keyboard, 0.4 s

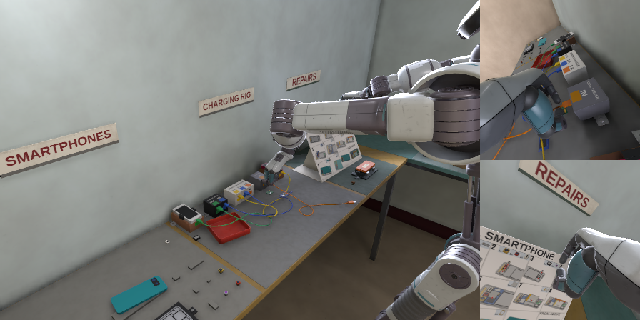R 570 543 1688, -16 97 21, -47 -26 85, 4, tips 24 41 133, 27 76 136, 9 54 93. L 152 785 1348, -10 99 3, 59 3 81, 5, tips 24 -40 133, 26 -76 135, 9 -54 93. Base. Camera 825, 0 44 90, 100 0 0

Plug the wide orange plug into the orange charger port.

L> d4 r8 s3 z3 thumb 0 3 0 index 0 -3 0
